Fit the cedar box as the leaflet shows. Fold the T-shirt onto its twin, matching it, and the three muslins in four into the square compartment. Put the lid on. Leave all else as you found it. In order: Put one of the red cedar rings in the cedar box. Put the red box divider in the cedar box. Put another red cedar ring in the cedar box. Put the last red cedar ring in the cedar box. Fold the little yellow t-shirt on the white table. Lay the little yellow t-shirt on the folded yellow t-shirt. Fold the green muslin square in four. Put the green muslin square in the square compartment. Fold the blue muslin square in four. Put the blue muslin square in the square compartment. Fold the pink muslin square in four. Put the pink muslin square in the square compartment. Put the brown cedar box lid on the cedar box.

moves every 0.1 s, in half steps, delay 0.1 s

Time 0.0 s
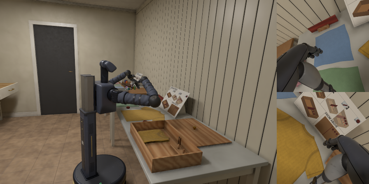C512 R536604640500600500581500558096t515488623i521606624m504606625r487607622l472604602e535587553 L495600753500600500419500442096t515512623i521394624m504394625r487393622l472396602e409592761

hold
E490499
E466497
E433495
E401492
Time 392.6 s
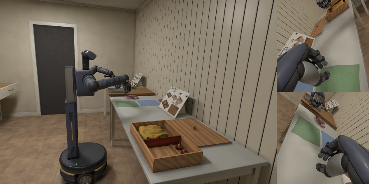C512 R474593655509596526501474597014t515532625i521561625m504561625r487562622l473564609e415563566 L439600754523596486438526574015t515468624i521438625m504438625r488438622l473436609e354550830

hold
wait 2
R506510521499506502500t500493500i500507500m500507500r500507500l500506500 L512508511501496503500t500507500i500493500m500493500r500493500l500493500
R514522543498512503500l500507500 L527518525501490503500
R526534570495520504500 L544530539501482506500
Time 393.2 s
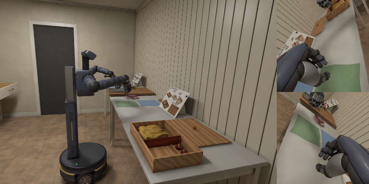C512 R475594657509596525504475597020t515529625i521565625m504565625r487565622l473567609e416564567 L440602755522597487436525573022t515471624i521435625m504435625r488435622l472432609e354550830

R532540589494526506500 L556538549502478508500
R534542597494528506500 L561540553502478508500e535494494
R532544596494528506500 L559538552502476508500e539492492
R532544596495528504500 L557538552502476508500e539498492
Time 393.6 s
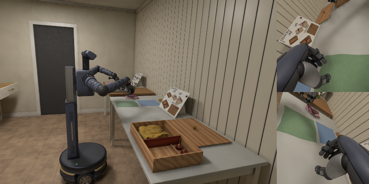C512 R482605679508598518526481595027t515526625i521568625m504568625r487569622l473571609e436576579 L454611767517598491422519560028t515475624i521432625m504432625r488431622l472429609e363549829

R532544596495530504500 L557540552502476508500e543498490
R532544596494530506500 L558540553502476508500
R534544597494528506500 L560538554503476507500
R535546595494528506500 L558538553504478508500
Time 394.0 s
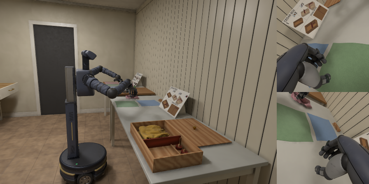C512 R490615700506599512546487588027t515526625i521568625m504568625r487569622l473571609e451585598 L467620779512599495412513545029t515475624i521432625m504432625r488431622l472429609e372550827

R533546594495530504500 L558538553503478509500e544524488
R533544594493530503500 L559538552502476508500e545528487
R535544595492528504500 L558540553502476508500e548520482
R535544595494528506500 L558538553503476507500e554514476
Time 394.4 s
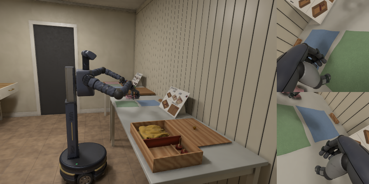C512 R497625721504600506565493576027t515526625i521568625m504568625r487569622l473571609e461591622 L480629791505600498404505529029t515475624i521432625m504432625r488431622l472429609e383555823

R533548594494530506500 L558540550503476507500e554518473
R533546594494530506500 L553540547503480507500e555524472
R532546589495526504500 L546542540503482507500
R525550567494520501500 L528542526502488504500
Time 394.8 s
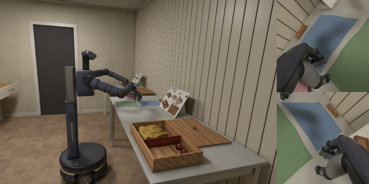C512 R503634739500600502578499563027t515526625i521568625m504568625r487569622l473571609e463594642 L490637801500600499401500515029t515475624i521432625m504432625r488431622l472429609e392558819

R516552542497514501500 L514540512
R508544517 L505534503501498498500
R503538502500502500500 L500530500
R501536498e496508502 L498530499
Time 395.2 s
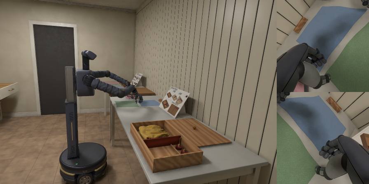C512 R506645747499600500583501556027t515525625i521568625m504568625r487569622l473571609e460597657 L493646803499600500401499510029t515475624i521432625m504432625r488431622l472429609e397565815

R500534500 L500528500
R500526500 L500524500
R498520499 L501518498
R499514497 L500512500
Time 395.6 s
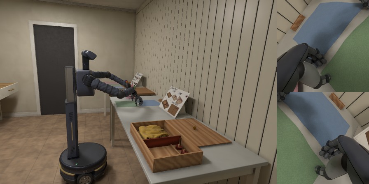C512 R506651747499600500583501556027t515525625i521568625m504568625r487569622l473571609e459599657 L493652803499600500401499511029t515475624i521432625m504432625r488431622l472429609e398569814

R501510498 L500506500
hold
Rt500500499
L500504500
hold
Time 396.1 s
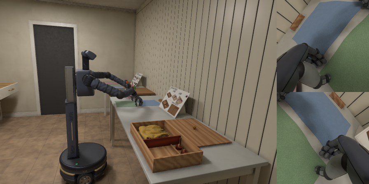C512 R506652747499600500583501556028t515525624i521568625m504568625r487569622l473571609e459600657 L493652803499600500401499510029t515475624i521432625m504432625r488431622l472429609e398569814

R500502500t500504500i500496500m500495500r500495500l500496500 Lt500496500i500504500m500504500r500504500l500504500
R498502499i500495500l500495500 L497504501t500495500i500505500m500505500r500505500l500505500
R497502498i500495500m500495500r500494500l500495500 L494504501i500505500m500505500r500505500l500505500
R495502497t500504500i500495500m500495500r500494500l500495500 L492504502t500496500i500505500m500505500r500505500l500505500
R495502497t500504500i500495500m500495500r500494500l500495500 L492504502499500502500t500496500i500505500m500505500r500505500l500505500
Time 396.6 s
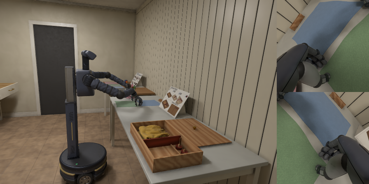C512 R505652747499600500583501556019t515529624i521563625m504563625r487563622l472566609e459600657 L492652803499600500401499510020t515471624i521436625m504437625r488437622l472434609e398569815

R495502497i500495500m500495500r500494500l500495500 Li500505500m500505500r500505500l500505500
R495502497497500501500t500503500i500494500m500494500r500494500l500495500 L493504500t500497500i500506500m500505500r500505500l500505500
R495502497t500503501i500494500m500494500r500494500l500495500 L492504502t500496500i500506500m500505500r500505500l500505500
R495502497499500502500t500504501i500494500m500494500r500494500l500495500 L492504502501500503500t500496500i500507499m500505500r500505500l500505500
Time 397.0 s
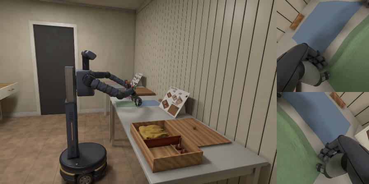C512 R505652746499600499583501556010t515533624i521558626m504557626r487556622l472560609e459600656 L491652803499600500401499510011t515467624i521441626m504442625r488442622l472440609e397569815

Rt500505500i500493499m500494499r500494500l500495500 Lt500496500i500508499m500505500r500505500l500505500
R499504497t500507500i500493499m500494500r500494499l500495500 L496504502t500496500i500507499m500505500r500505500l500505500
Rt500508499i500493498m500494499l500495500 Lt500496500i500507499m500506500r500506500l501506500
Rt500510497i499495498m500496498l501495500 Lt500495500i500507498m500505500
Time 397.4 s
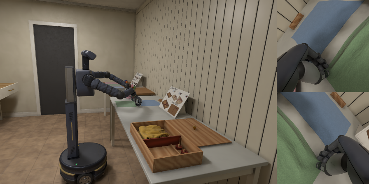C512 R504652746498600499583502556001t515535626i522552626m504552627r487548622l472553609e459600655 L490652803498600500401498511001t515464625i521447626m504449626r487449622l472447609e397568816

Rt502526490i498486495m501491495 Lt499494499i499503499
Rt503537481i497479490m502488493 Lt499496499i499504499m500502499
Rt505540478i497476489m502487493 Lt501483494i498512496m501506497
Lt503470486i498520492m501509495
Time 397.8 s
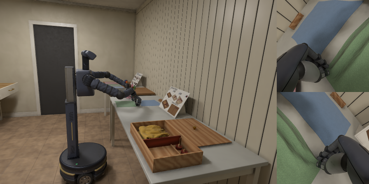C512 R504652745498600499583502556000t517538625i522552626m507550626r487547621l473549609e459600655 L490652803498600500401498511000t515463625i521447626m504452626r487453622l473451609e397568816

Lt505461479i497525488m501512493
R498506499 L498502503
R495502497499500497500t505538479 L493498503501500498500t505468481e495484504
R491496496501500496500 L492492502502500494500t505469482e490480508
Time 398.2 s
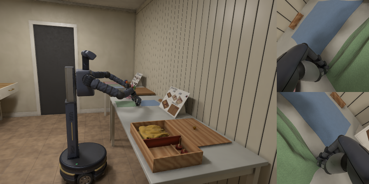C512 R503652746498600499583502556000t515540624i522551626m503546624r487547621l473549609e459600655 L490652803498600500401498511000t515455623i521451625m505453626r487453622l473451609e396568816

R486488496502500494500i497476488 L487484498503500492500i497521489e481484514
R483480493502498489500m503491495 L481480497502502489500e473484518
R480476494503498488500 L479478496502502489500e471484519
R481476497502500489500 L481476497502502489500e468490519
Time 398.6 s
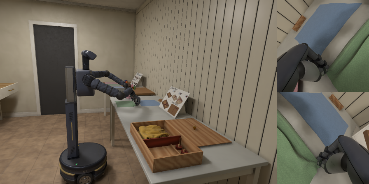C512 R500648745505600501582496557000t515542624i521552626m502546624r487547621l473549609e459600651 L487649803505600502401504511000t515454622i522450626m505453626r487453622l473451609e391563820

R482480495504500491500 L482478495502502489500e465498520
R483480496504498491500 L483480496501500491500e466502518
R488486497502498494500 L488484497500500493500e474508514
R491490499501500496500 L492490497
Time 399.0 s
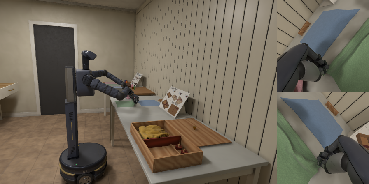C512 R497644744512599503581488557000t515542624i521552626m502546624r487547621l473549609e460601648 L483644802512599503401512512000t515454622i522450626m505453626r487453622l473451609e384563823

hold
R500500500
hold
hold
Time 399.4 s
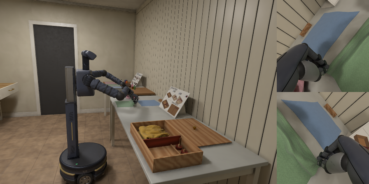C512 R496643744514599503581487557000t515542624i521552626m502546624r487547621l473549609e460601647 L483643802513599503402513512000t515454622i522450626m505453626r487453622l473451609e383564824

R491492499 L491494499501500498500
R483486496499498497500 L482486498501500496500
R473478494500498493500 L473478494502500494500
R467472492501498491500 L467472492502498494500
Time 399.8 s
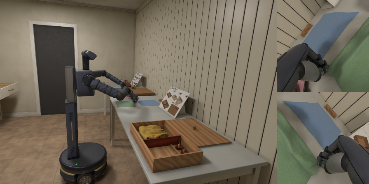C512 R494641743515599503581486557000t515542624i521552626m503546624r487547621l473549609e460601646 L480641802515599503402515512000t515454622i522450626m505453626r487453622l473451609e378564826

R465470491502498494500 L464468493501498491500
R465470491502498494500e505490489 L462470492501498491500
R464470493502500494500 L462472492502498494500
R464472493500500493500 L464472493502500494500
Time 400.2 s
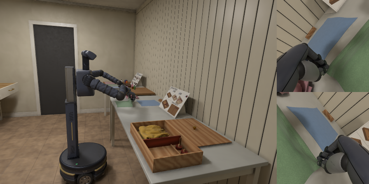C512 R486634742521598505579480558000t515542624i521552626m502546624r487547621l473549609e460599644 L472635800521598505403520511000t515454622i522449626m505453626r487453622l473451609e368564829

R465472491501498491500 L464470493500500493500
R463472490501498491500 L462472492500498493500
R461478491501498491500 L461478491501498491500
R458486491501498491500 L458488491501498491500
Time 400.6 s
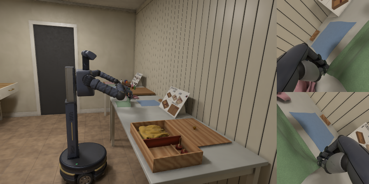C512 R478628740527596506577475559000t515542624i521552626m502546624r487547621l473549609e460599643 L464628798527596506404526510000t515454622i522449626m505453626r487453622l473451609e357565831

R458498491501498491500 L458500491501498491500
R458508491501498491500e496508499 L458510491502500489500
R460516492501498491500 L461516493502500489500
R462522492501498491500 L464522493503500492500
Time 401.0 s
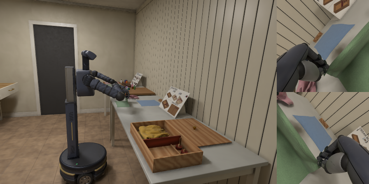C512 R470628738533594507574469560000t515542624i521552626m502546624r487547621l473549609e460601643 L456628797533594507406533510000t515453622i522449626m505453626r487453622l473451609e349568832

R465526491501498491500 L465526491503500492500
R467526492501498491500 L464528493501500491500
R467526492501498491500 L466526494501500491500
R465526491501498491500 L466526494501498491500
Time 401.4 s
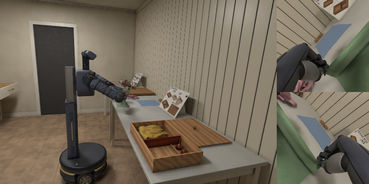C512 R462634736540591509570463560000t515542624i521552626m502546625r487547621l473549609e457607642 L447634795540591509409540510000t515453622i522449626m505453626r487453622l473451609e340572831

R467526492502498489500e489518502 L466526494502498489500
R467528492502498489500e489516505 L466526494504500491500
R467526492501500491500 L467526492503500492500
R467526492501500491500 L467526492501500491500
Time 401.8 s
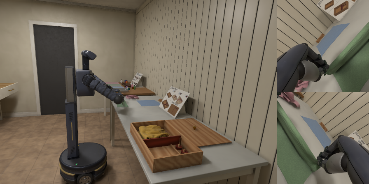C512 R454639735547588511567457561000t515542624i521552626m502546625r487547621l473549609e454611643 L440640793547588511412546510000t515453622i522449626m505453626r487453622l473451609e335574831

R467526492501498491500 L467526495501500491500
R471526493501498491500 L470526494503500492500
R480526494500500493500 L476524496503500492500
R484524494500500493500 L483522496503500492500
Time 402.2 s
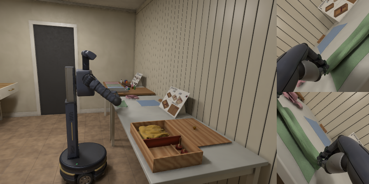C512 R448645733553584512563452561000t515542624i521552626m502546625r487547621l473549609e450616644 L433645792552584512415551510000t515453622i522449626m505453625r487453622l473451609e332575830

R489516498502500494500 L489518498502500494500
R491512499 L494512498501500496500
L496506499
hold
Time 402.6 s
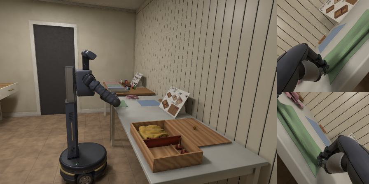C512 R446648733555582513562449560000t515542624i521552626m502546625r487547621l473549609e449618644 L431648792556582513417555511000t515453622i522449626m505453625r487453622l473451609e332576830

hold
hold
Rt504532483i498479490m502493496r500502501l499502500 Lt504475486i497519491m500508495r500498500l499499500
R501500498501500498500t502514493i499496498m501503499r500509501l498508501 Lt502492495i499505497m499495499r500492500l499495500
Rt500491499i500510499m501519502r499521502l499518501e504494501 Lt500513502i500489500m499482502r499480502l498481501
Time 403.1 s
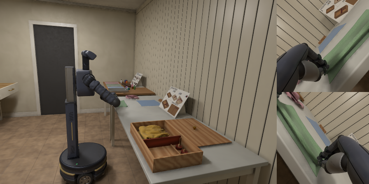C512 R446648733555582513562449560000t515542624i521552626m502547625r487548622l472550609e449618644 L431649792556582513417555511000t515453622i522449626m506453626r488452622l472450609e332576830

Rt500483501i500515499m501523503r499517501l500520500 Lt500522503i500484500m499483501r500485500l500480500
Rt500479501i500517499m502517500r501508499l501513499 Lt500522503i500484501m499487500r501492499
Rt500487501i500509500m501507499r501505499l501506499 Lt500512501i499491500m500492499r501494499
Rt500496500i500502500m500501499r501504499
